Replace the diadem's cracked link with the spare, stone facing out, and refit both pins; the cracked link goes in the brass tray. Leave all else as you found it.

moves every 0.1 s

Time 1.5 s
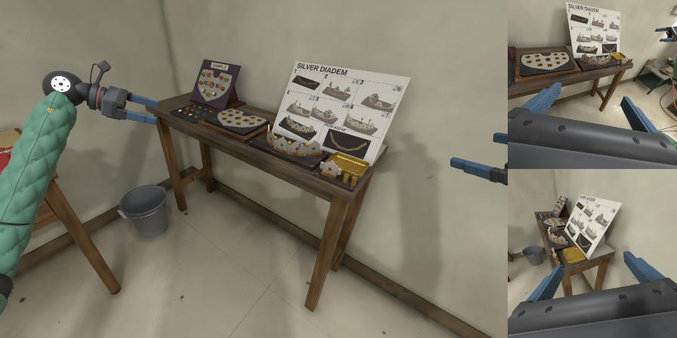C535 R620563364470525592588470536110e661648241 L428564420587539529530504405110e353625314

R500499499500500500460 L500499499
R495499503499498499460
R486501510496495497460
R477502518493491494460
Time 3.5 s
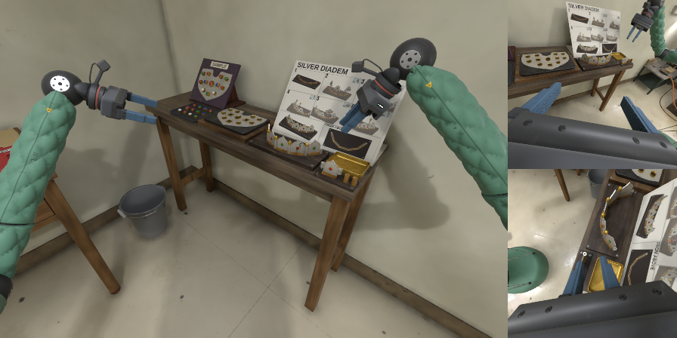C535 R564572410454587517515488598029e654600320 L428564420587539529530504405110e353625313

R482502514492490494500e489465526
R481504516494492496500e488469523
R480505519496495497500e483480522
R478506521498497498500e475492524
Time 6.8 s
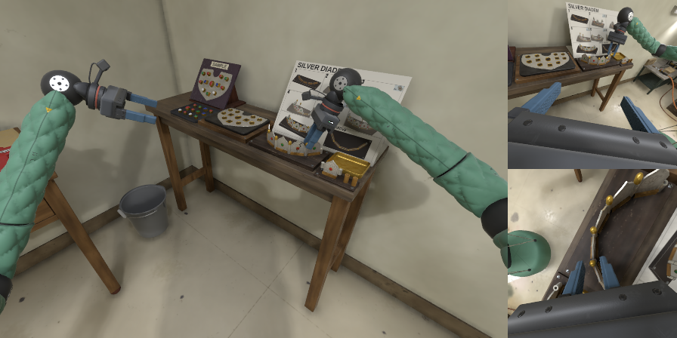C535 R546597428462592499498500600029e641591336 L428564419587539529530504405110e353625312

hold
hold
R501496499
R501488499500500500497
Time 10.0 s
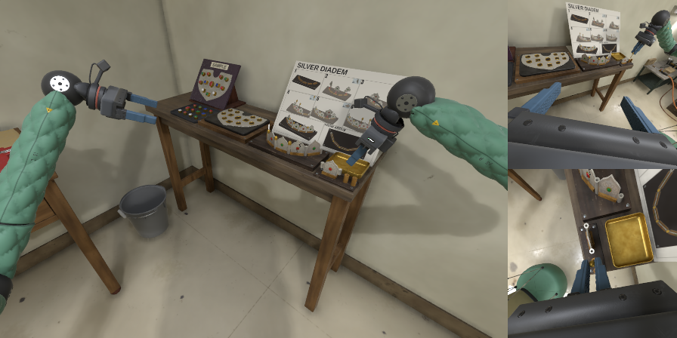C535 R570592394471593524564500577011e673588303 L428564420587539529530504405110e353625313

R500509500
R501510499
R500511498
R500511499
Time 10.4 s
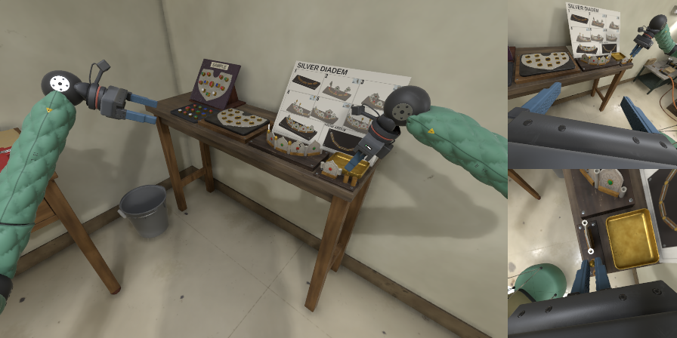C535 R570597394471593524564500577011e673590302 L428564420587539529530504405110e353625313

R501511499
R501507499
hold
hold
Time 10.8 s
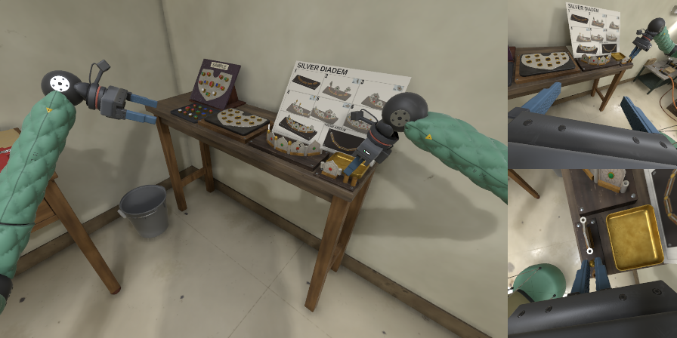C535 R570600394471593524564500577011e673591301 L428564420587539529530504405110e353625313

R500498499500500500517
hold
hold
hold
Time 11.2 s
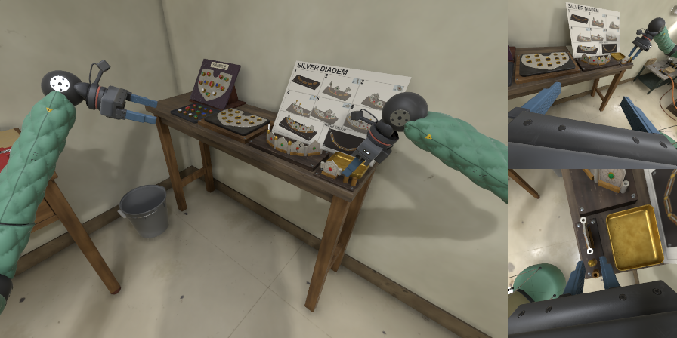C535 R570600394471593524564500577028e673591301 L428564420587539529530504405110e353625313

R500497499
R500489499
R500479500
R496471503
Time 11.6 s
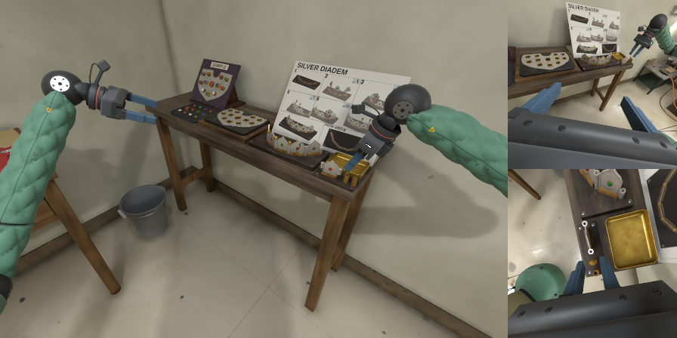C535 R570594395471593524564500577028e673589302 L428564420587539529530504405110e353625313

R490468509500499500500
R478479520500496500500
R468491530500494500500
R463498534500493500500
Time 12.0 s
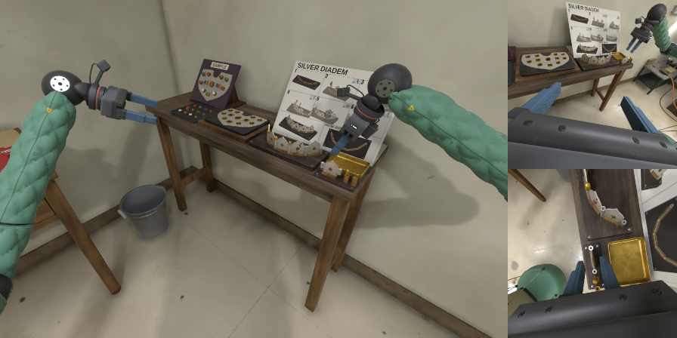C535 R559587405470593521558500581028e664587315 L428564420587539529530504405110e353625313

R463498535501493501500
R464499534501494501500
R465498533501494501500
R464498534501494500500
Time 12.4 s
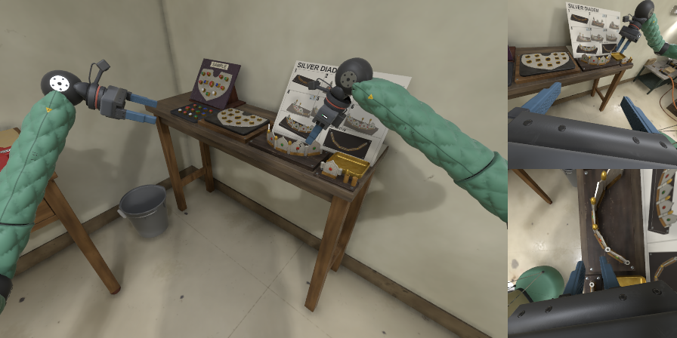C535 R543587420467592518550501587028e648588331 L428564419587539529530504405110e353625313

R465499534501494500500
R473505527501495501500
R481511519501496501500
R491516509
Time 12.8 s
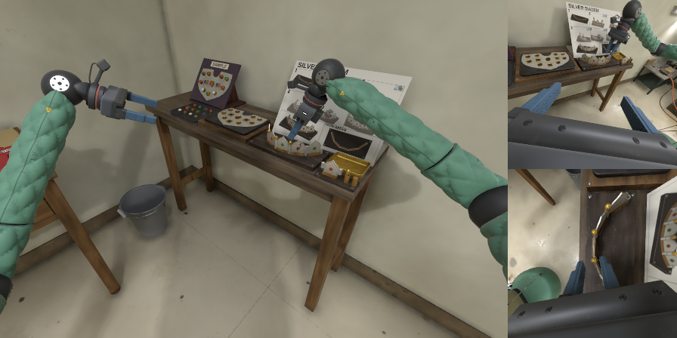C535 R532590431465592516543501590028e636587340 L429564419587539529530504405110e353625312

R498517502
R501515499
R501511499
R500506499
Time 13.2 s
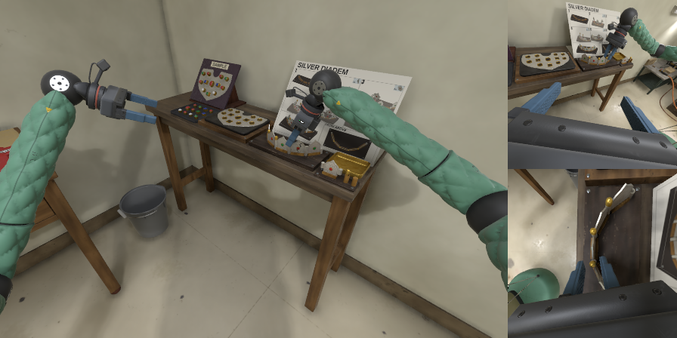C535 R531597432465592517544500590028e635591340 L429564419587539529530504405110e353625313

hold
hold
hold
R501499499500500500480
hold
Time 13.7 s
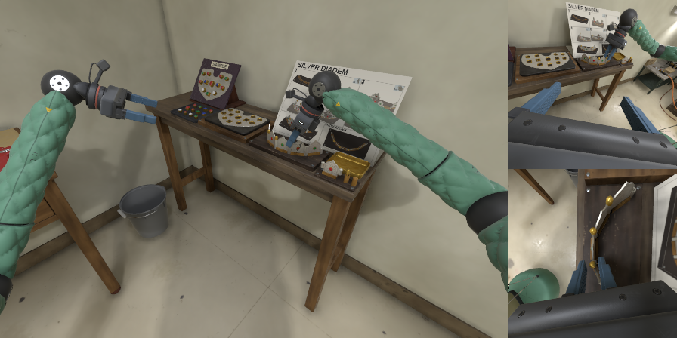C535 R531597431465592517544500590022e635591340 L429564419587539529530504405110e353625313

hold
hold
R501493499
R501485499
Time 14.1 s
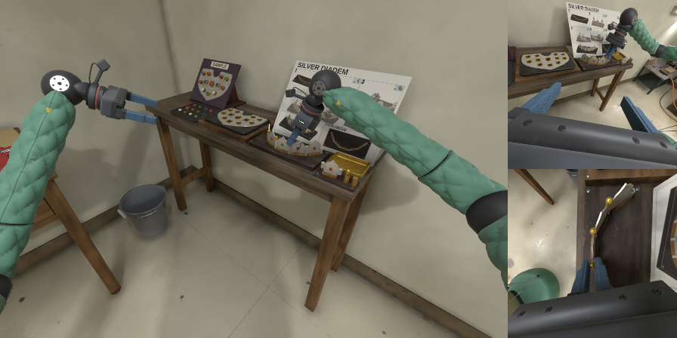C535 R531595432465592517544500590011e635591340 L429564419587539529530504405110e353625312

R501477499
R501472499
R504468496
R509466491500501500500
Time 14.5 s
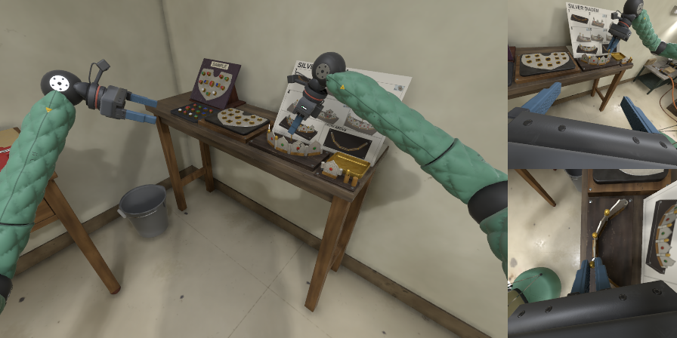C535 R532585431465592517544500590011e635585342 L429564419587539529530504405110e353625312

R519473482500503500500
R529486472500505500500e522503484
R535496466500506500500
R537498465500506500500
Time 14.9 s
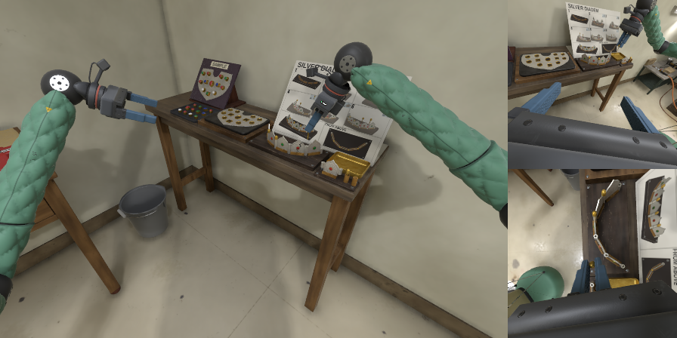C535 R545578419467592520551500586011e645584334 L429564419587539529530504405110e353625313

R536499466500505500500
R536500465499505500500
R536499465499505500500
R536499465500505500500
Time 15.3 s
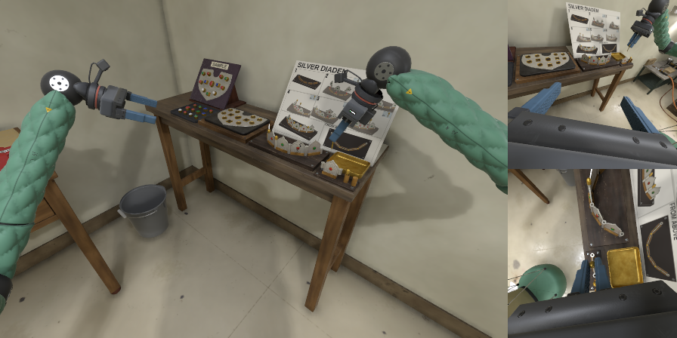C535 R560578404469592522557500582011e661584320 L428564419587539529530504405110e353625313

R537499465500506500500
R535501467499506500500
R528508474499505500500
R517520483
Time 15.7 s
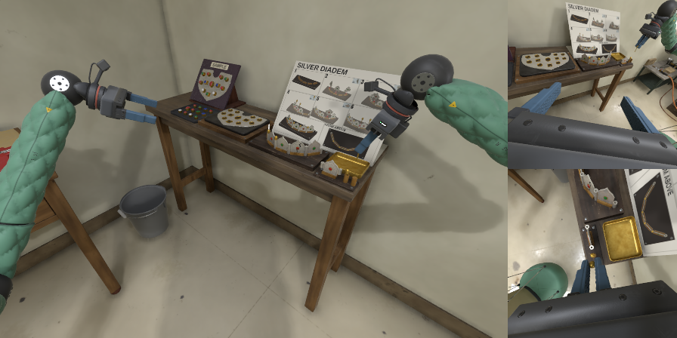C535 R574581392471592525564500577011e674584304 L428564420587539529530504405110e353625313

R508524491
R503520497
R501513499
R500509498
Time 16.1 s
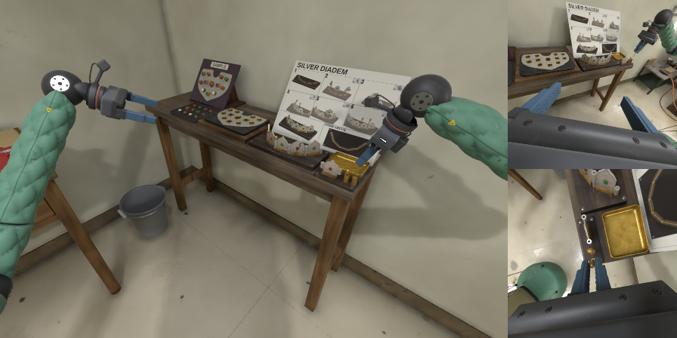C535 R575590391471592524564500577011e676587298 L428564420587539529530504405110e353625313

R500505498
R500502499
hold
hold
hold
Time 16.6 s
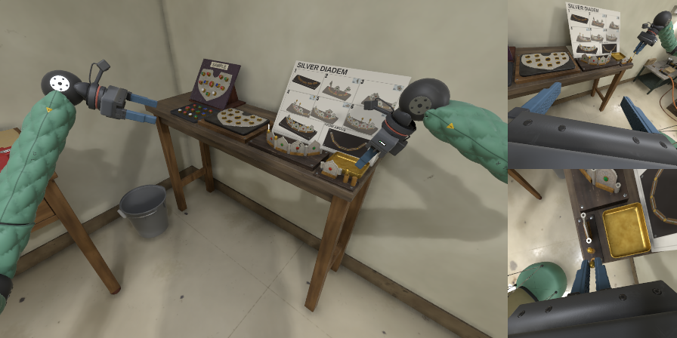C535 R575591391471592524564500577011e676587297 L428564420587539529530504405110e353625313

hold
hold
R499498499
hold
R500499499
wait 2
R500502499
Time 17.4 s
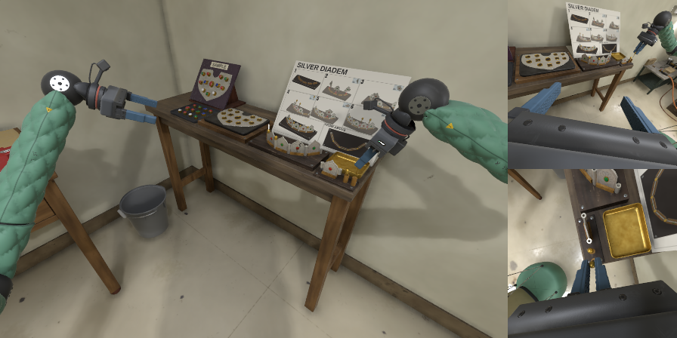C535 R575591391471592524564500577011e676587297 L428564420587539529530504405110e353625313

R499505499
R499506499
R500507499
R501509499
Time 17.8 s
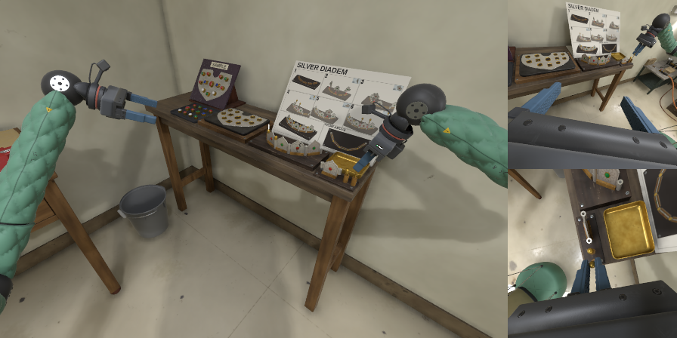C535 R575594391471592524564500577011e676589297 L428564420587539529530504405110e353625313

R501510499
R500510499
R500509499
R500505499
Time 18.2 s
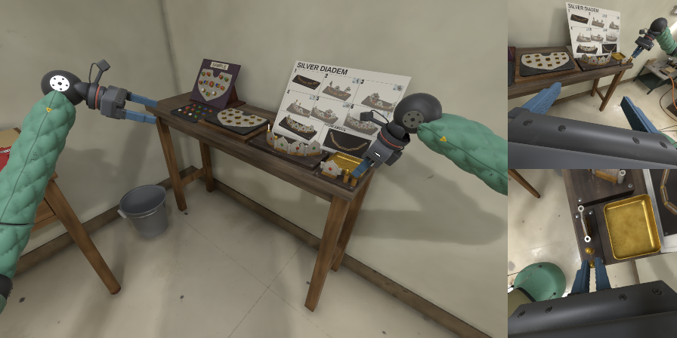C535 R575599391471592524564500577011e677590295 L428564420587539529530504405110e353625313

hold
hold
R500498499500500500517
hold
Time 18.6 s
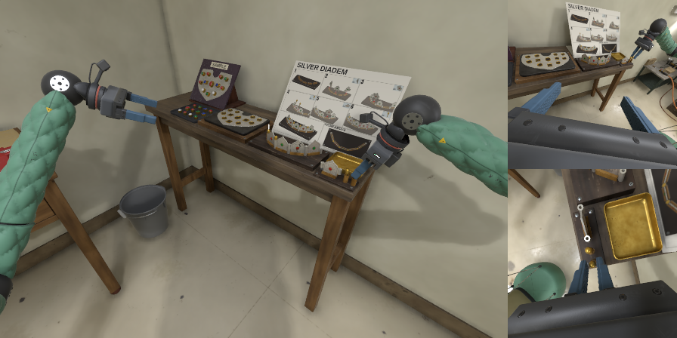C535 R575600391471593524564500577027e677591295 L428564420587539529530504405110e353625313

hold
hold
R500497499
R500490500
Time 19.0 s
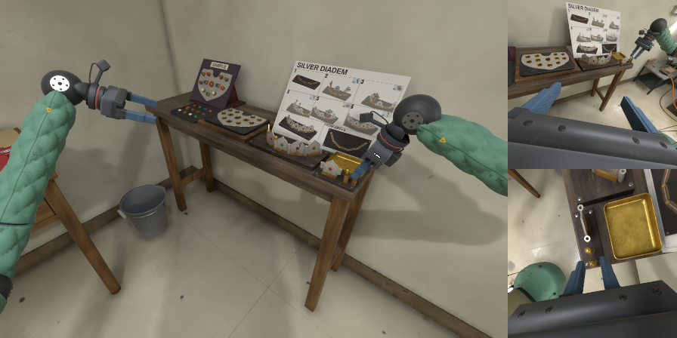C535 R575599391471593524564500577028e677590295 L428564420587539529530504405110e353625313

R500481500
R498472501
R494469505500499500500
R486476515500495500500
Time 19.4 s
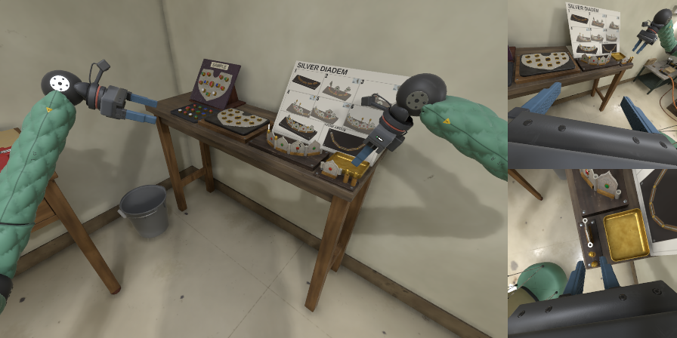C535 R573588393470592524562500578028e675587300 L428564420587539529530504405110e353625313

R477489524500490500500
R471496530500488500500
R469498533500488500500
R468498533501488501500
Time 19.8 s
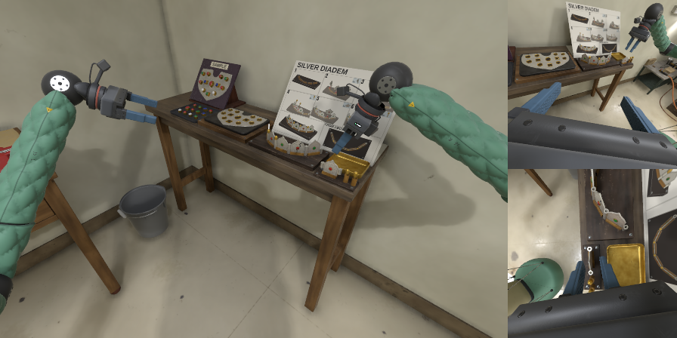C535 R560587407466593517547501588028e663588316 L428564420587539529530504405110e353625313

R468498534501488501500
R470499533501489500500
R469498533501488500500
R471499531501488500500
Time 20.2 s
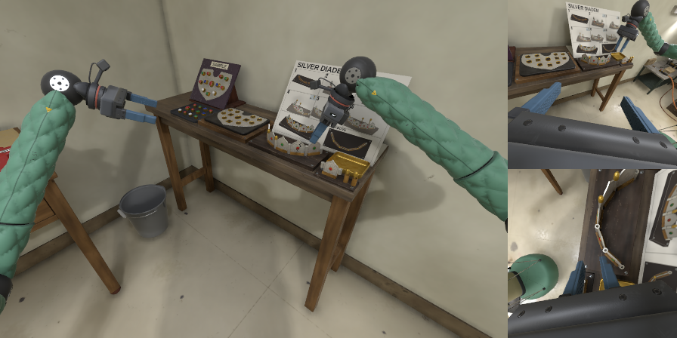C535 R546586422463592511530501595028e648588331 L428564419587539529530504405110e353625313

R474500528501489501500
R482508520501493501500
R489514512501497500500
R496516505
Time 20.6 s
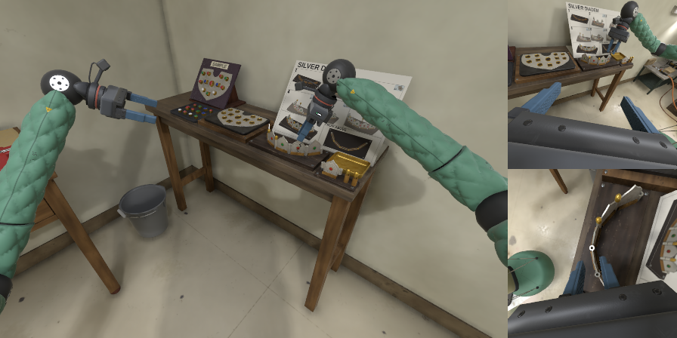C535 R538591429462592508521500598028e638588338 L429564419587539529530504405110e353625313

R499515501
R501514500
R501511499
R501505499
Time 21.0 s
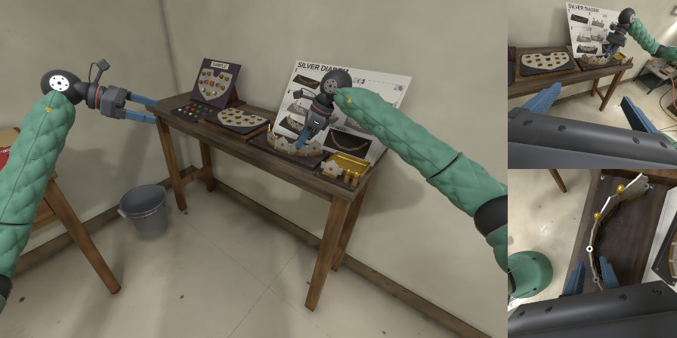C535 R538597430462592508522500598028e638591337 L428564419587539529530504405110e353625313

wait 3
R501499499
hold
R502499499
hold
hold
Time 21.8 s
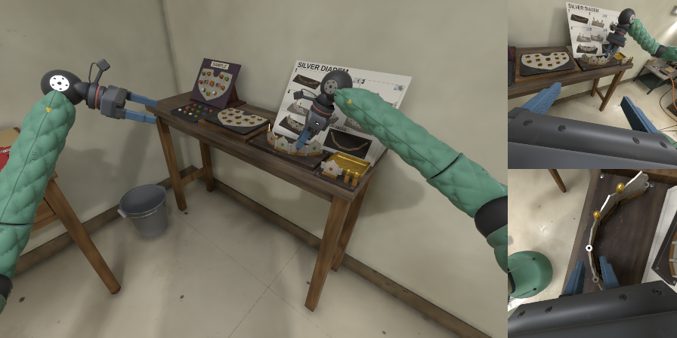C535 R539597430462592508522500598028e638591337 L428564419587539529530504405110e353625313

hold
R501499499500500500472
hold
hold
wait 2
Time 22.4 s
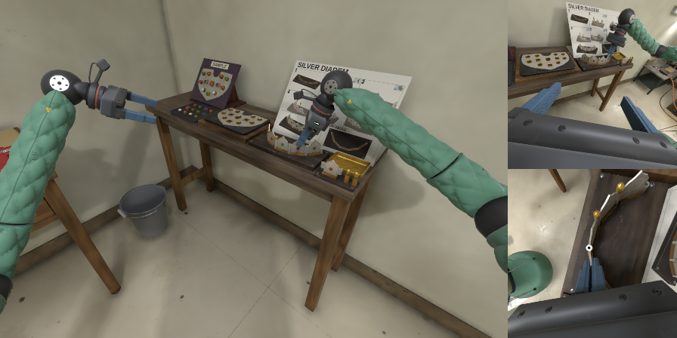C535 R539597430462592508522500598002e638591337 L428564419587539529530504405110e353625313

hold
R500494499
R500485499
R501476499
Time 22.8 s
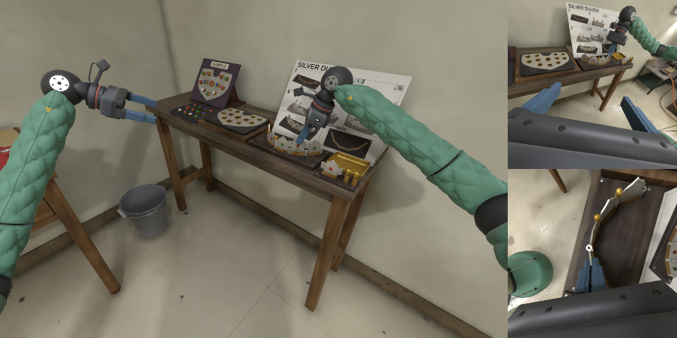C535 R539593430462592508522500598002e638590338 L428564419587539529530504405110e353625312

R501470499
R504468498
R510468496502502499500
R520476494505505498500
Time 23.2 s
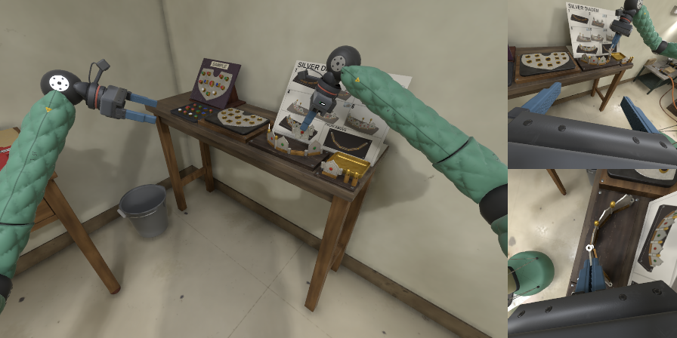C535 R541581429463592511524498597002e639584339 L429564419587539529530504405110e353625312

R530487492508509497500
R537496490509512496500
R540499489510512495500
R540499489510512495500
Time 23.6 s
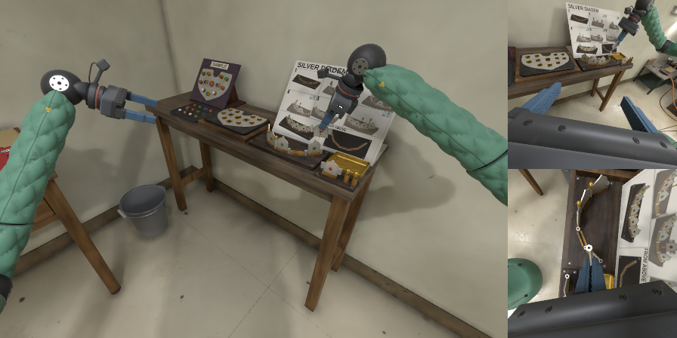C535 R557579425473592530539482590002e651582330 L428564419587539529530504405110e353625313

R542500489510513495500
R541500489510512495500
R542499489510512494500
R536501490509511495500
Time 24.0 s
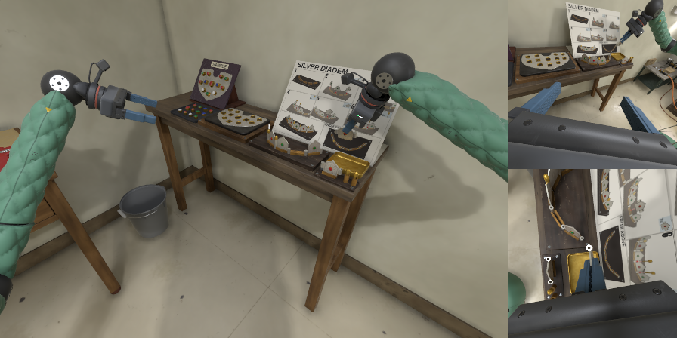C535 R575579421487587547553466577002e664581317 L428564420587539529530504405110e353625313

R528506492508509496500
R518515495505506498500
R510524497502503499500
R504525498
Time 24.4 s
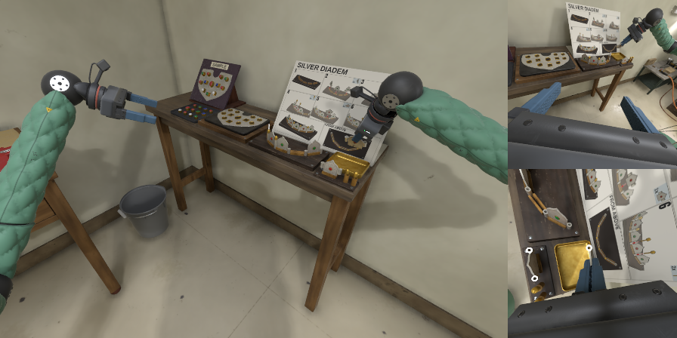C535 R581586420493584553558460571002e670583308 L428564420587539529530504405110e353625313

R501519499
R500512498
R500509498
R501505499
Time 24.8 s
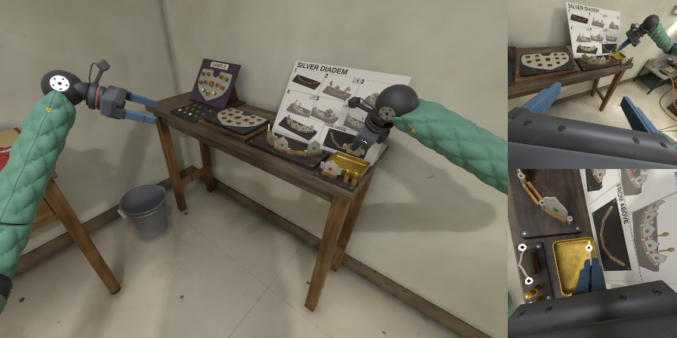C535 R582594420493584553557460571002e671586306 L428564420587539529530504405110e353625313

hold
R500499499
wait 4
R500498499
hold
hold
R500503500
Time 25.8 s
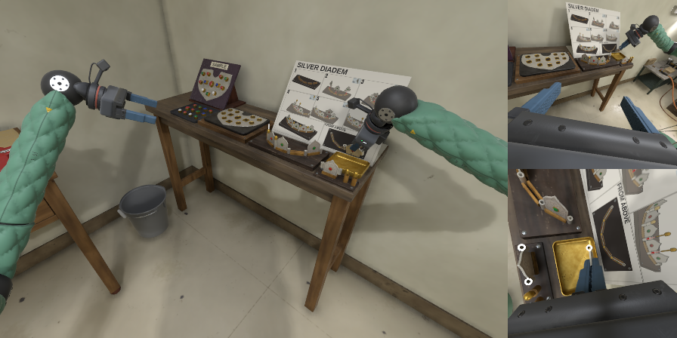C535 R582594420493584553557460571002e671586306 L428564420587539529530504405110e353625313

R501508500500501500500
R501510500
R501510500
R501508500
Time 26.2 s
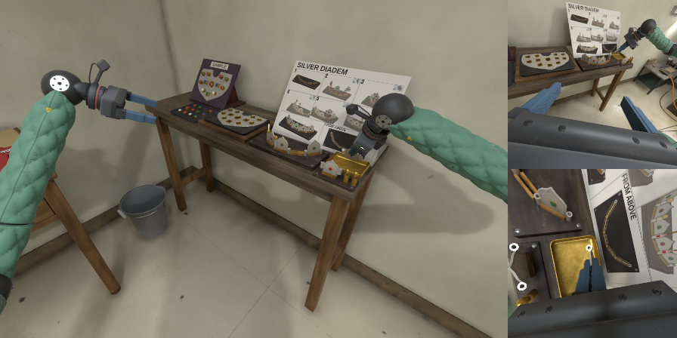C535 R582599420494585553558460571002e671588306 L428564420587539529530504405110e353625313

R501505499
R501502499
hold
hold
R500498499
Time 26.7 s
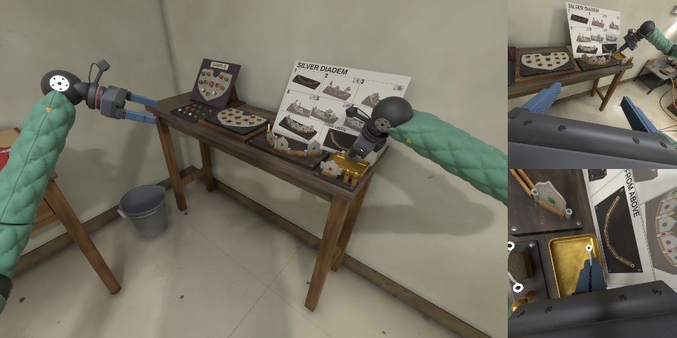C535 R582601420494584553558460571002e671589305 L428564420587539529530504405110e353625313

R500498499500500500526
hold
hold
hold
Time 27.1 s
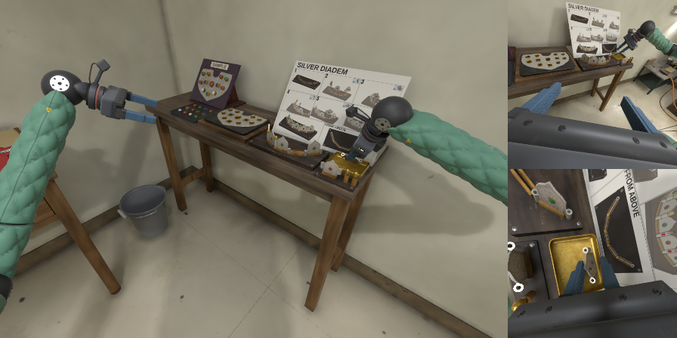C535 R582600420494585553558460571028e671589305 L428564420587539529530504405110e353625313

R500499498
R497500495
R494500492
R492500490
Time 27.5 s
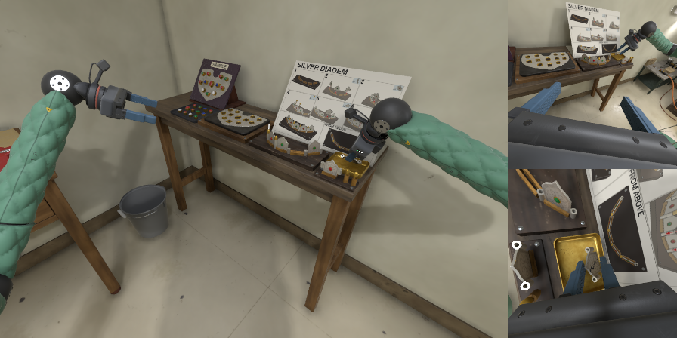C535 R581601419494585553558460571028e671589305 L428564420587539529530504405110e353625313

R492499489
R494494492
R496487494
R496476495
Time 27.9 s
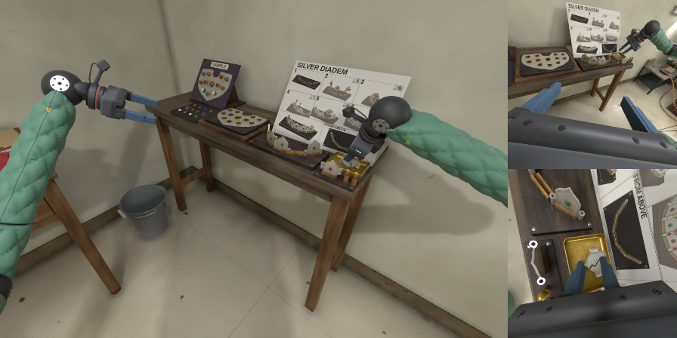C535 R578598415494585553558460571028e671589305 L428564420587539529530504405110e353625313

R495468495499500501500
R490475492494500504500
R484488488490500508500
R479496484487500510500
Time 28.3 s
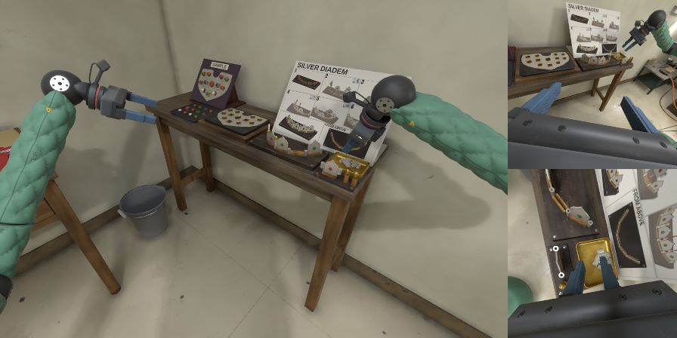C535 R572589411487589544561472574028e669586310 L428564420587539529530504405110e353625313

R477499482486500510500
R477499483486501510500
R480501485487500509500
R485507488491500507500
